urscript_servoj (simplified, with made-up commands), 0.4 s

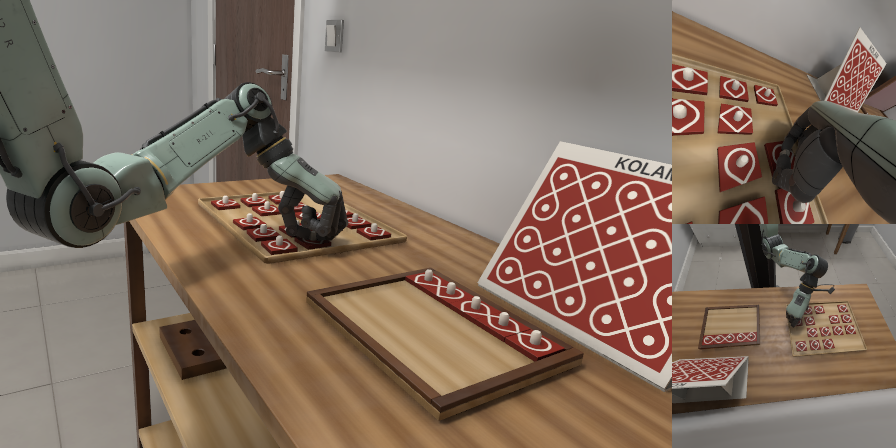R joints -16 12 100 -34 -95 60, 608 45 10, 0 0 -100, 63 -78 0, 0, tips 22 42 128, 25 68 130, 8 52 82, -13 49 73. Torso joints 583. Base. Camera 13 -619 340, 66 68 -31, 73 -68 7
servoj([-0.2874, 0.2122, 1.7383, -0.5927, -1.6501, 1.0394])
rq_move(255)
set_thumb([0.022, 0.042, 0.128])
set_index([0.025, 0.068, 0.130])
set_middle([0.008, 0.052, 0.082])
set_ring([-0.013, 0.049, 0.073])
set_torso([0.583])
set_base([0.000, 0.000, 0.0000])

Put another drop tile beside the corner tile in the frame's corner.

servoj([-0.2875, 0.2172, 1.7553, -0.5934, -1.6684, 1.0272])
set_thumb([0.023, 0.044, 0.128])
set_index([0.025, 0.066, 0.130])
set_middle([0.008, 0.053, 0.078])
set_ring([-0.013, 0.050, 0.071])
